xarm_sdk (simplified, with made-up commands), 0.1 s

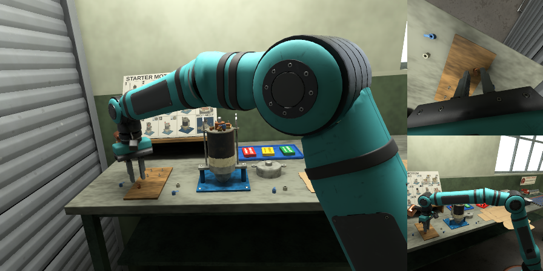R 818 299 54, 0 0 -100, -20 98 0, 24. Camera 61 352 385, 90 -35 -28, -38 -92 -8
arm.set_servo_cartesian([818.0, 299.5, 54.2, -180.0, 0.1, -168.3])
arm.set_gripper_position(183)

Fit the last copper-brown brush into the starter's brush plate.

arm.set_servo_cartesian([817.2, 297.6, 54.6, -180.0, 0.1, -168.3])
